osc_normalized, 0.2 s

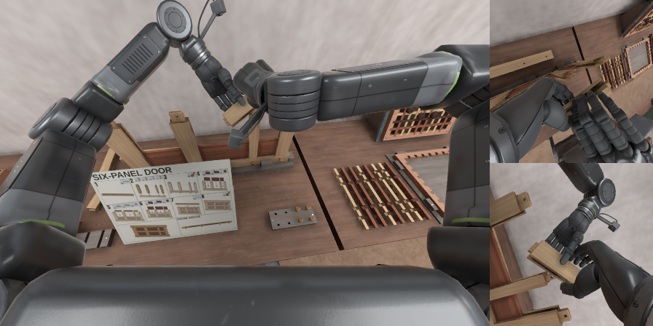R 451 -21 417, 62 -16 -77, 66 64 39, 50, tips 15 14 124, 21 79 125, 4 80 125, -12 80 121, -28 81 109. L 452 6 399, -68 -61 -39, -60 17 78, 23, tips 16 -28 124, 21 -66 125, 4 -65 125, -13 -63 122, -27 -62 109. Base. Head 0 55. Camera 64 0 672, 57 0 -82, 0 -100 0

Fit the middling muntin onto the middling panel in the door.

[-0.110, 0.028, 0.141, 0.000, 0.000, 0.000, -0.05, 0.000, 0.000, 0.000, 0.000, 0.000, 0.000, 0.000, 0.000, 0.000, 0.000, 0.000, 0.000, 0.000, 0.000, 0.000, 0.000, 0.000, 0.000, 0.000, 0.000, 0.000, 0.84, 0.000, 0.000, 0.000, 0.000, 0.000, 0.000, 0.000, 0.000, 0.000, 0.000, 0.000, 0.000, 0.000, 0.000, 0.000, 0.000, 0.000, 0.000, 0.000, 0.000]
